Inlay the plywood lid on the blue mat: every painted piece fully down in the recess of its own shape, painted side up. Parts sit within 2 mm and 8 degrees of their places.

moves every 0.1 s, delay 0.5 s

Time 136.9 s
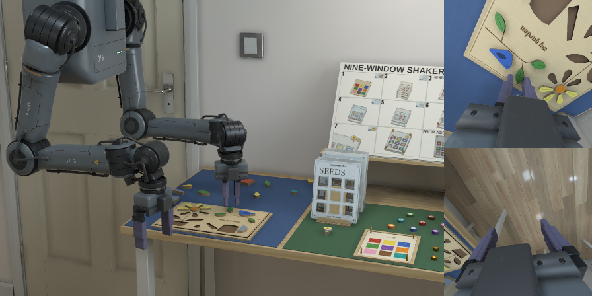C515 R461669644500600500445500416094e377622678 L510675728500600500401500488023e437624772

L543500545501472500500
L544500546501471499500
L544500546500471499500
L544499547500471500500
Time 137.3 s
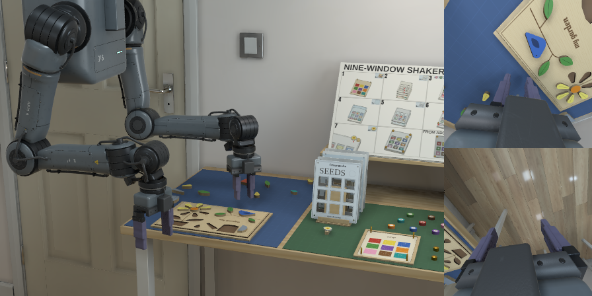C515 R461669644500600500445500416094e377622678 L522674740500600500407500463040e441624773

L545499546500471500500
L545499546501471499500
L543500545501472499500
L540501543500474499500
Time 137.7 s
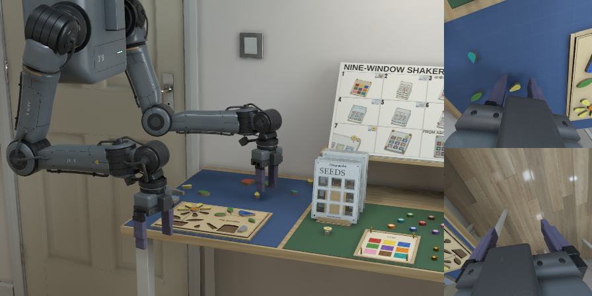C515 R461669644500600500445500416094e377622678 L540673760500600500431500427045e453622778

L536502538500477499500
L529502530501481499500
L521502522501486500500
L514503514500491500500
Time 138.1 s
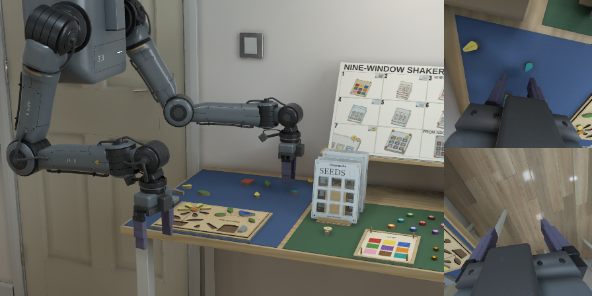C515 R461669644500600500445500416094e377622678 L560673781500600500469500405045e469616785

L508503508500495499500
L503504503
L500505500
hold
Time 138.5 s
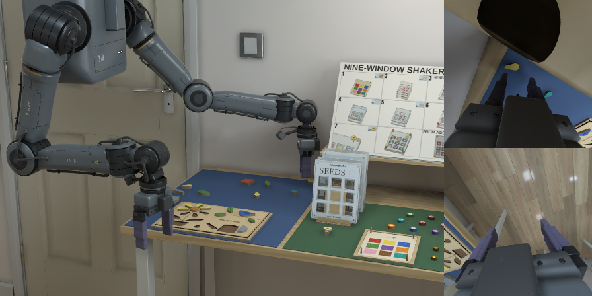C515 R461669644500600500445500416094e377622678 L575674797499600500504500400045e486603793

hold
L500504500
L500508500500501500500
L500509500
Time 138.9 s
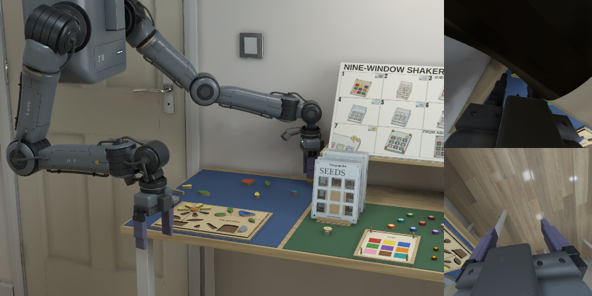C515 R461669644500600500445500416094e377622678 L577676799500600500508500400045e489600794

L501508500
L500508500
L500506500
L500504500
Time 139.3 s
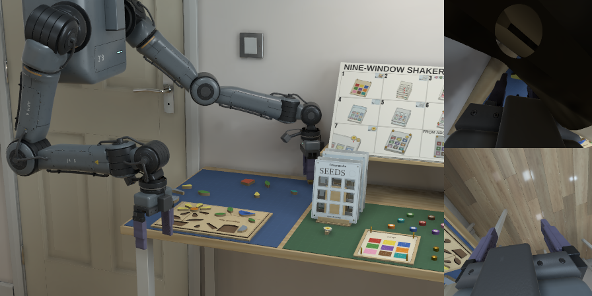C515 R461669644500600500445500416094e377622678 L577677799500600500508500400045e489600794

L500502500500500500460
L500500500500500500460
L500500500500500500460
L500500500
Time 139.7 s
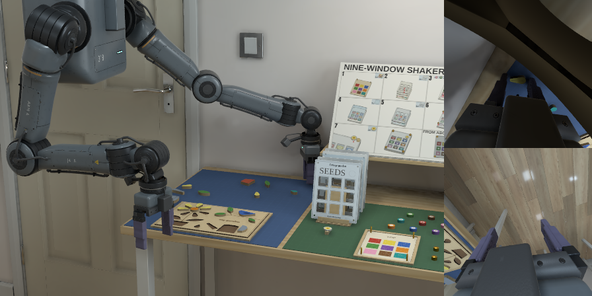C515 R461669644500600500445500416094e377622678 L577681799500600500507500400045e491598794

L501500500500500500465
hold
L500498500
L499493501
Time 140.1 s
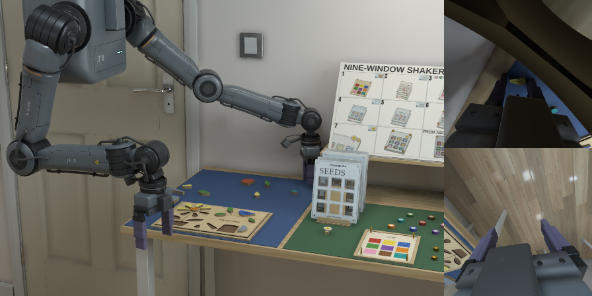C515 R461669644500600500445500416094e377622678 L577682799500600500507500400042e491597794

L498489500
L495489496
L489493491
L481497487
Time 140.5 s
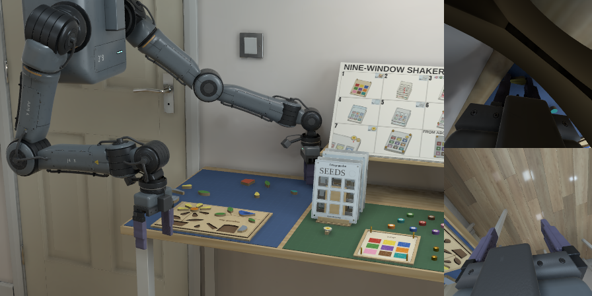C515 R461669644500600500445500416094e377622678 L577681799500600500507500400032e492597794

L477500485
L480504487
L486507490
L493509494
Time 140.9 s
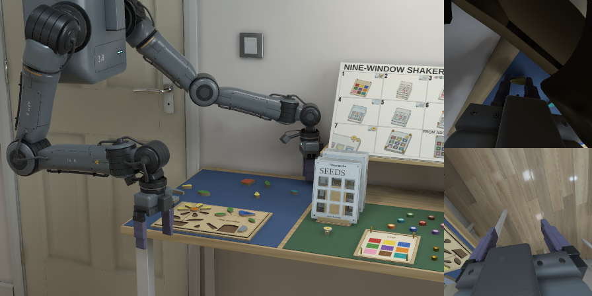C515 R461669644500600500445500416094e377622678 L575677797500600500507500400032e486603793

L498510498
L500507500
L501503501500500500510
hold
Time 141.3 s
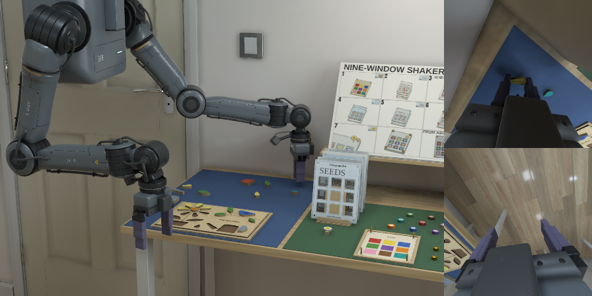C515 R461669644500600500445500416094e377622678 L567678792500600500507500400032e477610791

L500501500
hold
hold
hold
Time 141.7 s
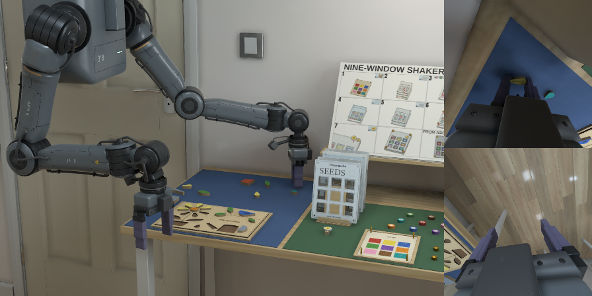C515 R461669644500600500445500416094e377622678 L566681791500600500507500400032e477610791

L500498500
L500492500
L500486500
L500489500500505500500
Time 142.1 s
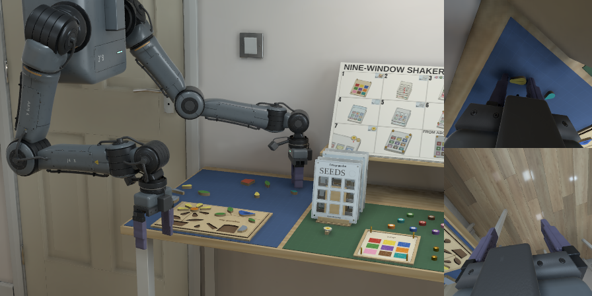C515 R461669644500600500445500416094e377622678 L566682791500600500507500400042e477610791

L501496499500512500488
L501499499500523500500
L501498498500533500500
L501498498500539500500
